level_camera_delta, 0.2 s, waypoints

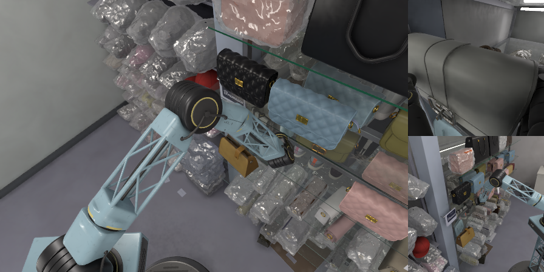R 234 887 780, 18 16 97, 98 0 -18, 152, tips 0 -112 163, 30 91 178, 0 90 178, -30 90 178. Camera 1241, -10 80 60, 99 12 0

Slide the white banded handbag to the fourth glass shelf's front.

R500501500500500500499t500526513i500495500m500495500r500495500
